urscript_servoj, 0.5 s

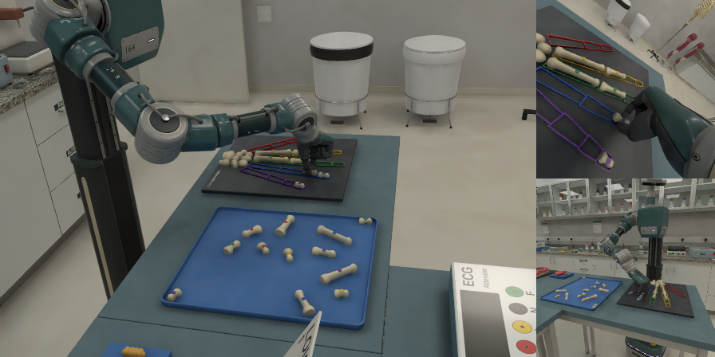R joints 52 11 -76 75 76 -56 -40, 480 164 32, -1 0 -100, -5 100 0, 2, tips 15 36 124, 16 60 125, 7 45 65, -10 41 58, -21 41 53. Torso joints 825. Base. Camera 1037 -984 687, -45 76 -47, 87 48 -6
servoj([0.9149, 0.1858, -1.3197, 1.3045, 1.3322, -0.9739, -0.7020])
rq_move(251)
set_thumb([0.015, 0.036, 0.124])
set_index([0.016, 0.060, 0.125])
set_middle([0.007, 0.045, 0.065])
set_ring([-0.010, 0.041, 0.058])
set_little([-0.021, 0.041, 0.053])
set_torso([0.825])
set_base([0.000, 0.000, 0.0000])

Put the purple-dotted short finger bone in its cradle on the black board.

servoj([0.9101, 0.3178, -1.2965, 1.4932, 1.2518, -0.9724, -0.5133])
rq_move(227)
set_thumb([0.015, 0.029, 0.124])
set_index([0.015, 0.065, 0.125])
set_middle([0.007, 0.043, 0.070])
set_ring([-0.010, 0.041, 0.062])
set_little([-0.021, 0.039, 0.057])
set_base([0.000, 0.000, 0.0001])
